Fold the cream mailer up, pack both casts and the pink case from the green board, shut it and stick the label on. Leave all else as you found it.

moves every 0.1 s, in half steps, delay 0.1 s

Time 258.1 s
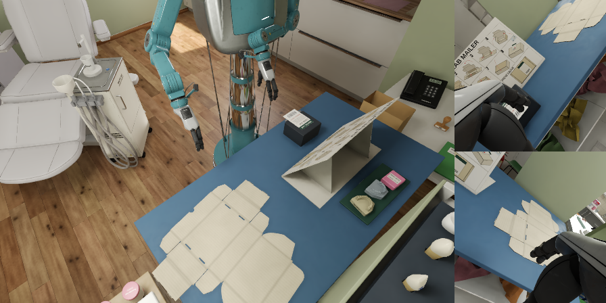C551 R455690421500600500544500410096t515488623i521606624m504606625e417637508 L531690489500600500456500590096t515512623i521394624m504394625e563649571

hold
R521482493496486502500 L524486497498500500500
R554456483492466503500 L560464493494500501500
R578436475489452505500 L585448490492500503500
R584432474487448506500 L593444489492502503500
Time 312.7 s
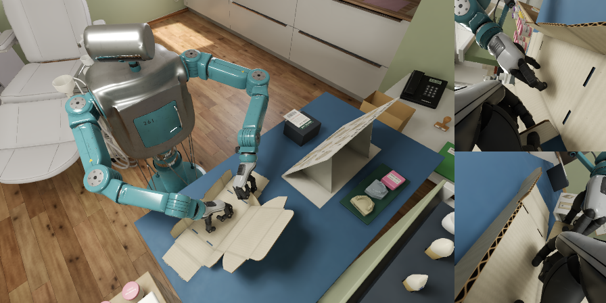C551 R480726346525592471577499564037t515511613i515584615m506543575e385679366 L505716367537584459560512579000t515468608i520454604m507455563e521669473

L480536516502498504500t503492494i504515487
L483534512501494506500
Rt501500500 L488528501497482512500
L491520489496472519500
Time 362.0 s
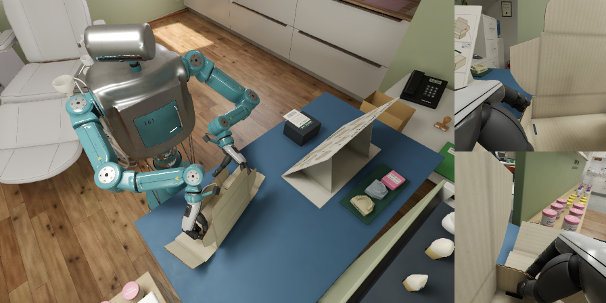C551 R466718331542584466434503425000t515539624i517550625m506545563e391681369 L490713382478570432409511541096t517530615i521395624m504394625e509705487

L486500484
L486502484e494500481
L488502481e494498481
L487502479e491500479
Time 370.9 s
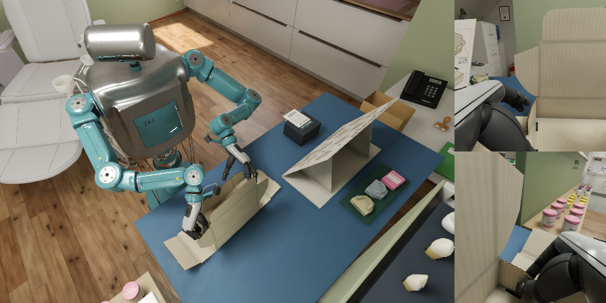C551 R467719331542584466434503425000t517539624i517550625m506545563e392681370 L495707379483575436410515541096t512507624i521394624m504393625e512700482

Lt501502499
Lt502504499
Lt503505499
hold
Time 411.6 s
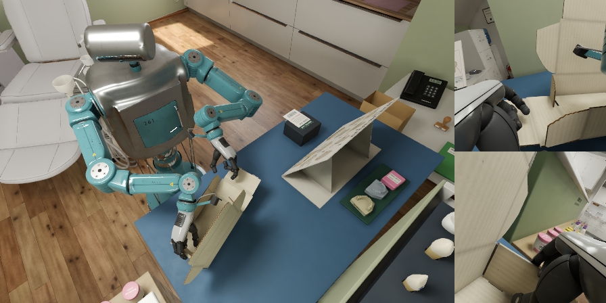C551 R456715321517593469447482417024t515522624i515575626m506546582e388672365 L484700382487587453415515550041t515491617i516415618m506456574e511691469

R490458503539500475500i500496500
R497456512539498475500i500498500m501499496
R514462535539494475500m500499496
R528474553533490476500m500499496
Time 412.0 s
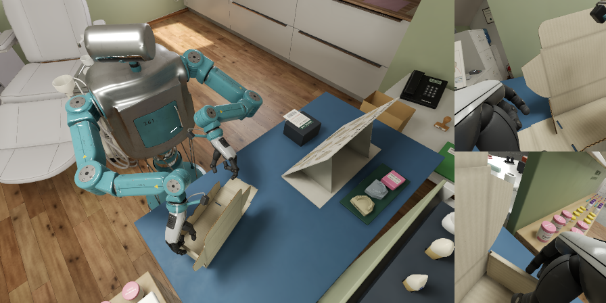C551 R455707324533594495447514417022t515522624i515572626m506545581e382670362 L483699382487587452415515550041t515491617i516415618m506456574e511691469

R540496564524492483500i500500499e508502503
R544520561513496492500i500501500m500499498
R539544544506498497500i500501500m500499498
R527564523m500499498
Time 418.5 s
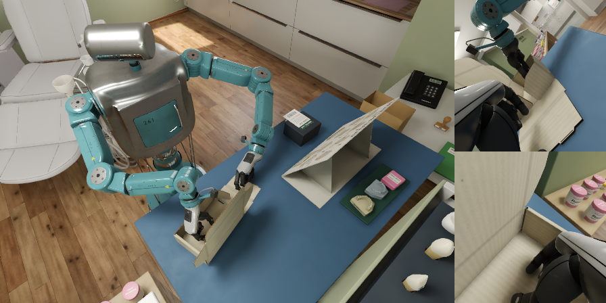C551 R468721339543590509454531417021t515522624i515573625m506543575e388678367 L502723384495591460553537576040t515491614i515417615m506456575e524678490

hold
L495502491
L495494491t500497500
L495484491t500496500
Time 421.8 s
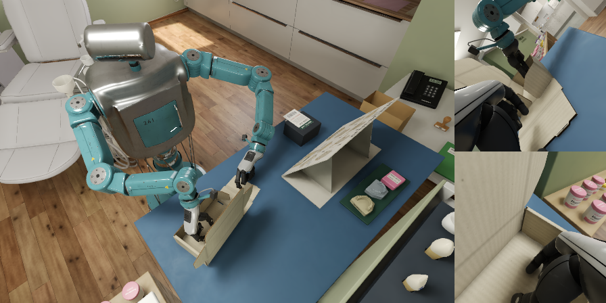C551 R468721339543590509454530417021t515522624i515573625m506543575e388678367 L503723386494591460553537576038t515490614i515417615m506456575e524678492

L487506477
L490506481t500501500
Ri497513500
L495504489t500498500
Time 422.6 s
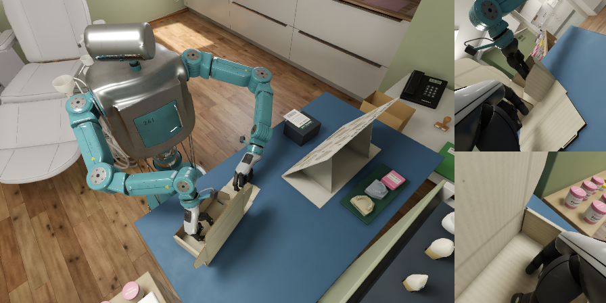C551 R468721338543590509453530417021t515522624i515572626m506543575e388678366 L501721383495592461553536577042t515494615i515417615m506456575e524676489

R500530504 L490468481t500493498
L488476481t500492498
Ri498511500 L490490485t499491497
hold
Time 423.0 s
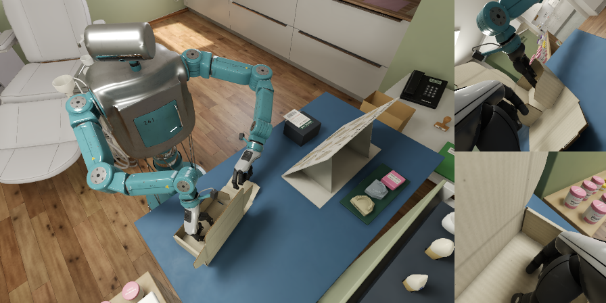C551 R468721339543590509453530417021t515522624i515573626m506543575e388678367 L500716382495592461553536577042t515493615i515417615m506456575e524673488

Ri498510500 Lt500492497
Ri498508501 Lt500493497
hold
Ri498507501
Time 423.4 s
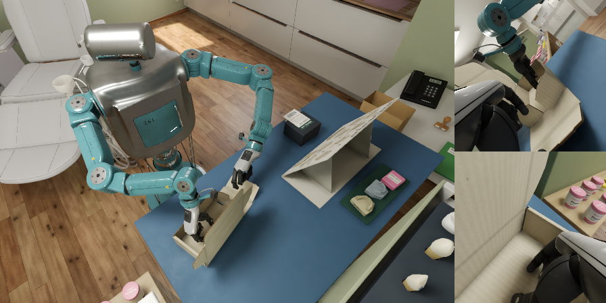C551 R468721338542590508453530417022t515522624i515575625m506543575e388678367 L500715382495592461553536577038t514489613i515417615m506456575e524673488

Ri498506501 Lt501495499
hold
Ri498505501 Lt501496500
L493502489
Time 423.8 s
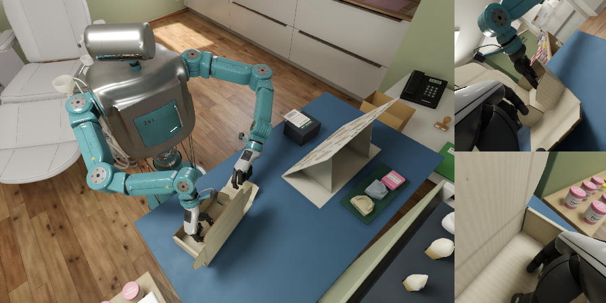C551 R468721338542590508453530417022t515522624i515575625m506543575e388678367 L500715381495592461553536577037t514489613i515417615m506456575e524673488

Ri498504502 L485490478t502495501
L478476466t502495501
L469474455
Ri498503501 L466484452
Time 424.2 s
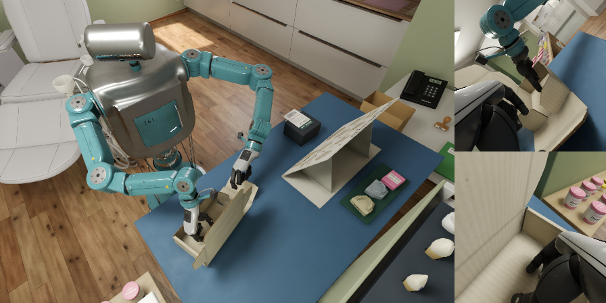C551 R468721338542590508453530417022t515522624i515574626m506543574e388678367 L497711378495592460553536577039t515491614i515417615m506456575e524670483

L464498450
Ri498504500 L471506457t502496501
L497500492t502499501
L528494533t502502501
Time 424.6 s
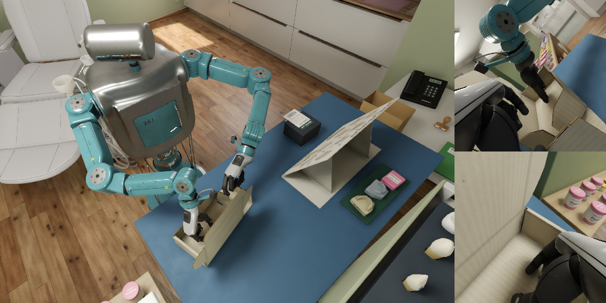C551 R467721338542590508453530417021t515522624i515571626m506543575e387678366 L491708370495592460554536576033t515484613i515417615m506456575e522670477

L548502561t501504501e520500566
L550522567t499505500e516508571
L543550553e509522557
Ri499505500 L531568537
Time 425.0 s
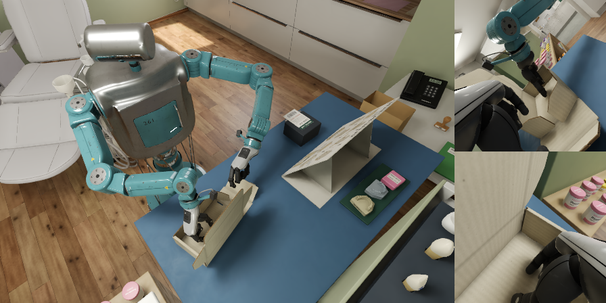C551 R467721338543590508453530417021t515522624i515572626m506543575e387678366 L500710382495591460553537576037t516488614i515417615m506456575e525672490

L511568509
L492554483
L473532461
L468510449
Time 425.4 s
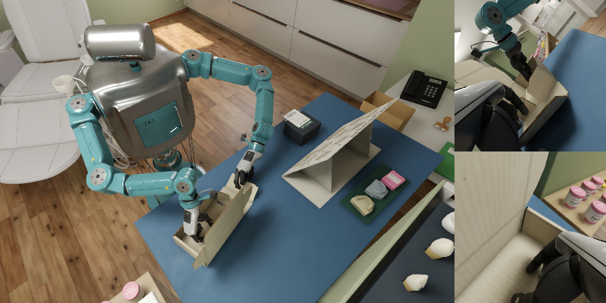C551 R467722338542590508453530417021t515522624i515573625m506543575e387678366 L501722383494591460553537576038t515490614i515417615m506456575e523677488

R503530508i498504502 L468484451
L475466459
L478456464e496466464
L478452464
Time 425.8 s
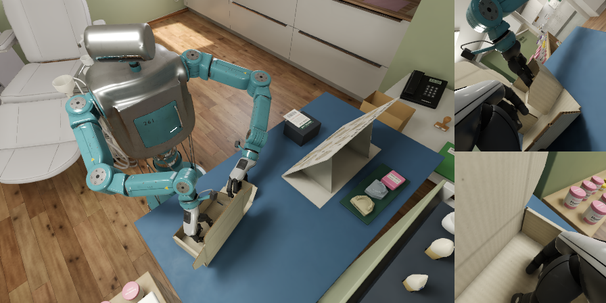C551 R467721338542590508453530417021t515522624i515572625m506543574e387678366 L494718374494591460553537576039t515491614i515417615m506456575e522674479

R503532510 L475450461
L473454459t500498500
L471454457
L473458459t500497500
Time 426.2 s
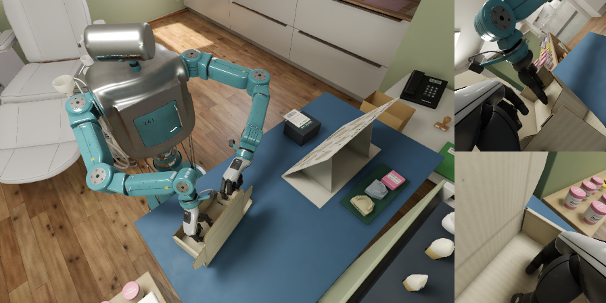C551 R467721338542590508453530417021t515522624i515572626m506543574e387678366 L488708366494591460553537576040t515491614i515417615m506456575e520668471

Ri499506501 L485476472
L497494488t500499500
Lt500501500
hold
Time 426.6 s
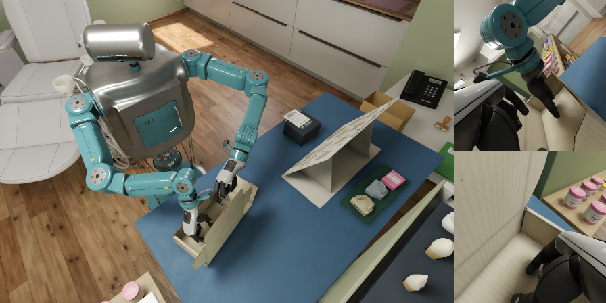C551 R467721338542590508453530417021t515522624i515571626m506543574e387678366 L485703362494591460553537576037t515489614i515417615m506456575e518666468

L506502501
L521498524
L540494548
Ri498507501 L552494564498502502500e529502571
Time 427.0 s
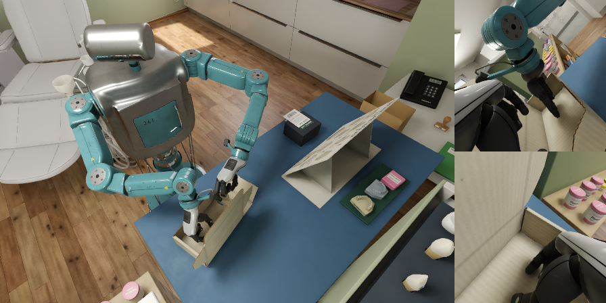C551 R467721338543590508453530417020t515522624i515571625m506543574e387678366 L488702365495591460553537576038t515490614i515417615m506456575e521666473

L552498568495504505500e526510580
L555502572491506507500
L557504576489506507500
L558506580489506509500
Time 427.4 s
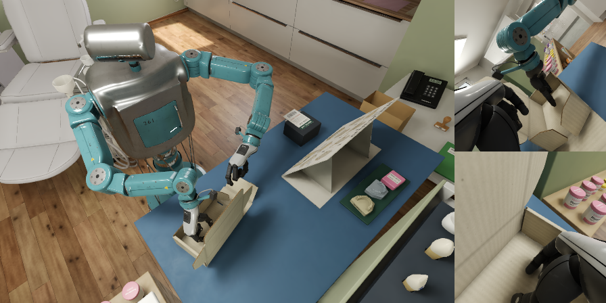C551 R467721338543590508453530417021t515522624i515572625m506543574e387678366 L498701380490589455554543573038t515490614i515417615m506456575e525670491

L553506574489506509500
Ri498507500 L535506544493504505500
L516504514
L504502498500502502500
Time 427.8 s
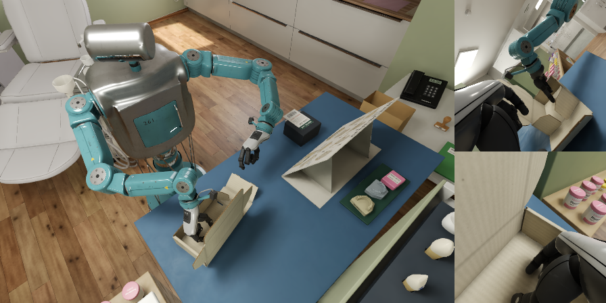C551 R467721338543590508453530417021t515522624i515573625m506543575e387678366 L507701393485585449554550568038t515490614i515417615m506456575e525674503

hold
hold
Ri497506502
Lt501502502i500497503
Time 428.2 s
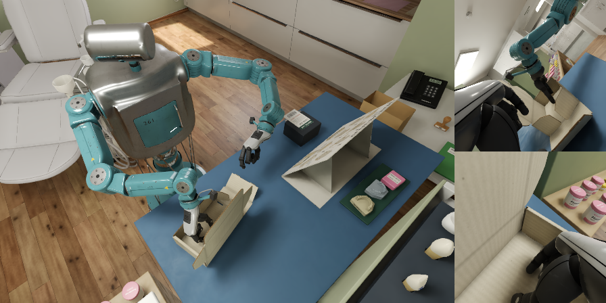C551 R467722338543590508453530417021t515522624i515572625m506543575e387678366 L507701393484585449554550567038t515490614i515417615m506456575e525674502

Lt501508507i499490508
Lt501515509i500483509
Lt496518507i501482505
Lt499513503i501490501
Ri498507502 Lt501508500i501496500
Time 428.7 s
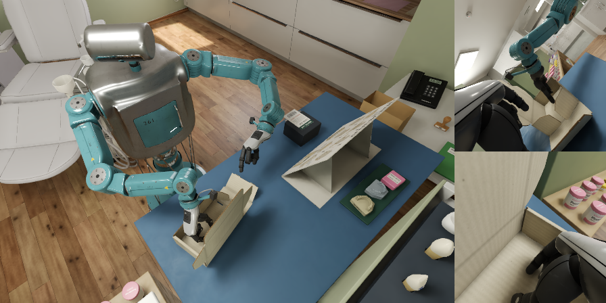C551 R467721338543590508453530417021t515522624i515572625m506543574e387678366 L507701393484585449554550567066t514507624i515396624m506456575e525674502

Lt501503499
hold
L502504498t500494501i500502501
Ri498507500 L502508498498500502500t500488501i500506501
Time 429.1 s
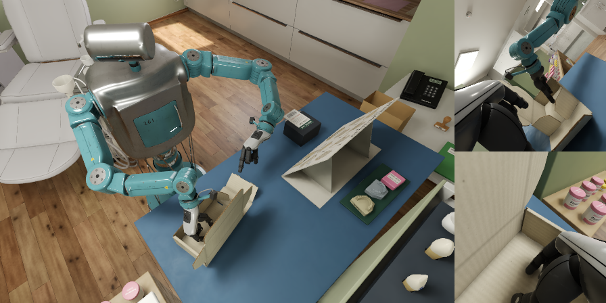C551 R467721338543590508453530417021t515522624i515572626m506543574e387678366 L507701393484585449554550567070t515512623i516396624m506456575e525674502

L502512498496500502500t500484501i500511501
L502514498495500505500t500487500i500513500
L502512498495502505500t500488500i500511500
Ri499507501 L502514498495502505500t500486500i500511500
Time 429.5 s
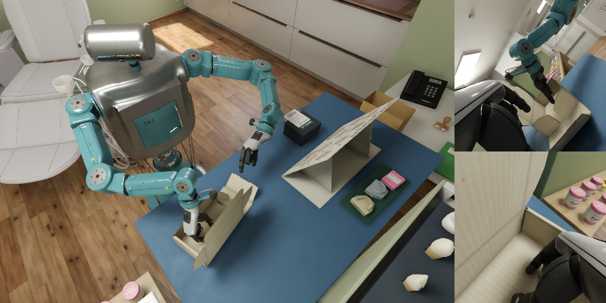C551 R467721338543590508453530417021t515522624i515572625m506543575e387678366 L506703393483583447553553566047t516495624i516409625m506456575e525677503

L500514498494502503500t500485500i500513500
L500512498494500503500t500487500i500512500
L500512498495500505500t500490500i500512500
L500512498495502505500t500492500i500512500
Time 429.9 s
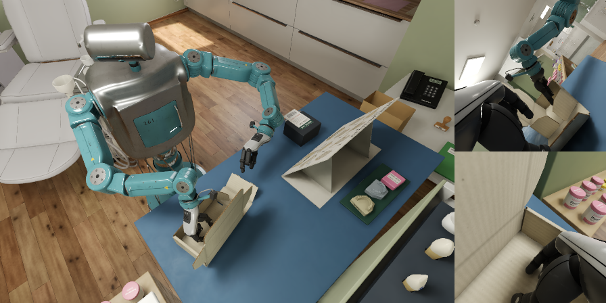C551 R467721338543590508453530417021t515522624i515572625m506543575e387678366 L506705393480580443553557563024t515479624i516424626m506456575e524680504

L500514498495502505500t500495500
L502514498495502505500t500495498i500508498m500500499
L502514500495500505500t499500500i500502500e496510504
L502512500495500505500t500501500i500501500
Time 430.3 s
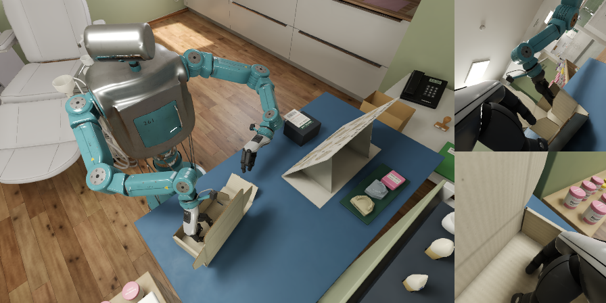C551 R467721338543590508453530417021t515522624i515572625m506543575e387678366 L505707393477577440552562559011t515472624i516435625m506456574e523683504

L500514498494502503500t501491498i501510498m500500498
Ri498507500 L500514498494502503500t500499500i499501500m500500501
L500514498495502505500t500497500i500503500m500500501
L501512494t500491498i501509498m500500499
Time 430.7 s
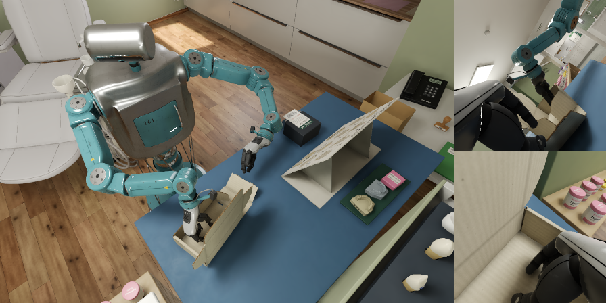C551 R467722338542590508453530417021t515522624i515572625m506543575e387678366 L505709393475574437550565556006t516469623i516439624m506456573e522687505

L499516488t500501500i499500500m500500501
Ri497507502 L496514486t500503501i499496501m500500501
L496514486i499492502m500500501
L499514488
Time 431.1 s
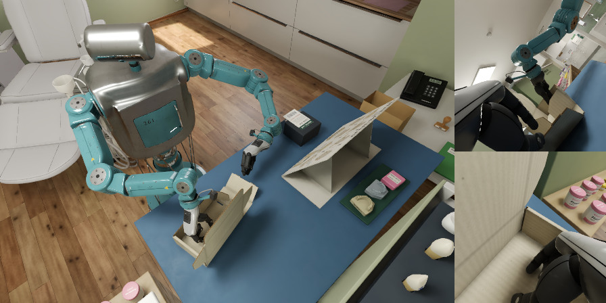C551 R467722338543590508453530417021t515522624i515572625m506543575e387678366 L504712391473573437550567555006t515469624i515439625m506456575e521689503

L499516488
L499516488
L498514486
L498514486
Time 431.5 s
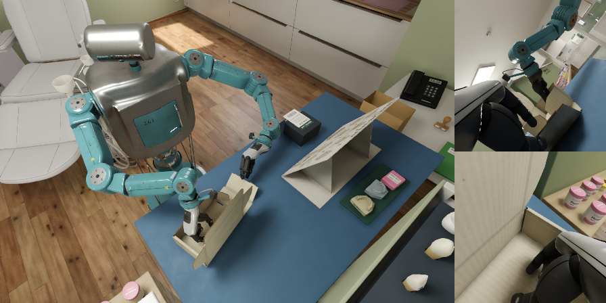C551 R467721338543590508453530417021t515522624i515572625m506543574e387678366 L503714389473573437550567555009t515471624i515437625m506456574e520690500

Ri498507501 L496514486
L497516488
L497516488
L498516486
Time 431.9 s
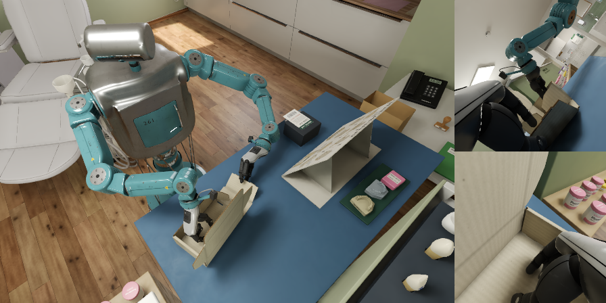C551 R467721338543590508453530417021t515522624i515572625m506543574e387678366 L502717387473573437550566555009t515471624i515437625m506456574e519692498

L498514486
hold
L502504496
hold
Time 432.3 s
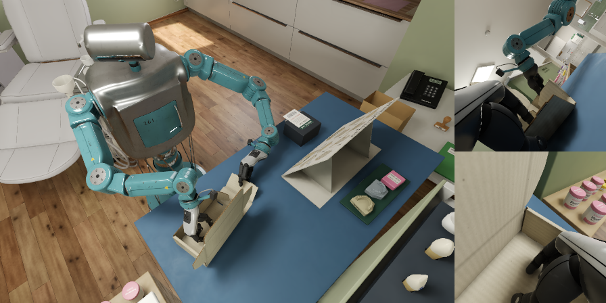C551 R467721338543590508453530417021t515522624i515572625m506543574e387678366 L502719385473573437550566556009t515471624i515437625m506456574e518693496

hold
Lt500495500i500505500
hold
Ri499507502 Lt500495500i501506500
Lt500496500i501506500
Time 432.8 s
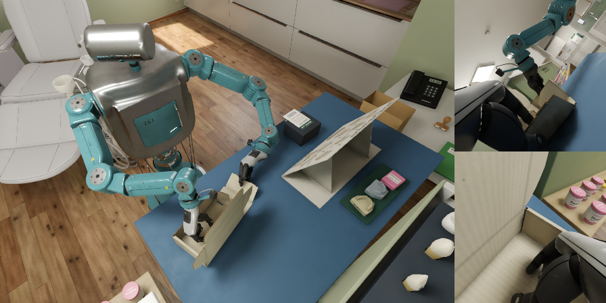C551 R467721338543590508453530417021t515522624i515572625m506543574e387678366 L501719385473573437550566555002t515466624i516442626m506456574e518693496

Lt500496500i501506500
Lt500496500i501506500
R503532508 Lt499496500
Lt500499500i500502499
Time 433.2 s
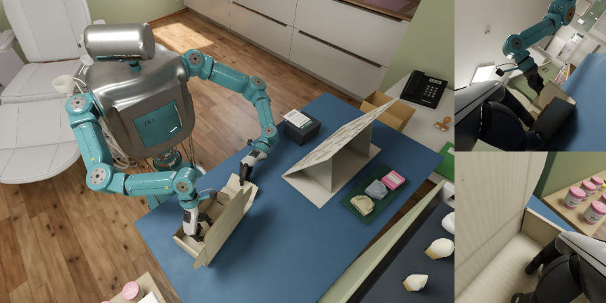C551 R467721338543590508453530417021t515522624i515572626m506543574e387678366 L501719385473573437550566555000t515463625i517447626m506456574e518693496

Ri498507500 Lt500493497i501509496m500500499
Lt502485494i503516493m500500497
Lt502479491i504521490
Lt502480492i503520491m500500497
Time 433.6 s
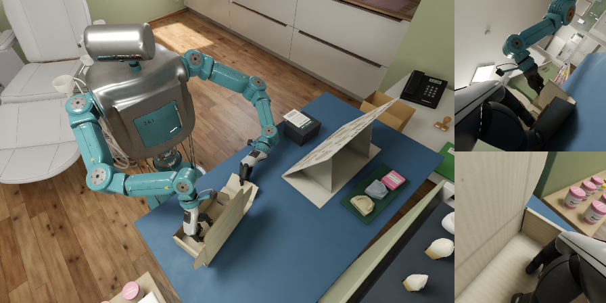C551 R467721338542590508453530417021t515522624i515572625m506543575e387678366 L502719385474573437550566556000t517461624i520448625m506456572e518693496

L500502500500500500500m500500497
Lm500500497
Lm500500497
L504504498
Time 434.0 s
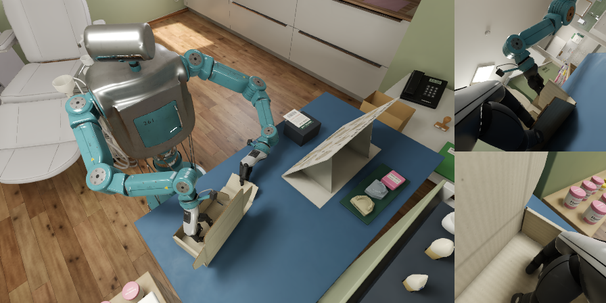C551 R467721338543590508453530417021t515522624i515572625m506543575e387678366 L501719385474573437550567555000t515461624i517449625m506456568e518693497

Lm500500497
hold
Ri497507501 L502498496502500500500t503477490i505523489m500500497
L499482492507498495500t503474488i505525487m500500497
L494466487515498490500i505526487m500499498e525442489
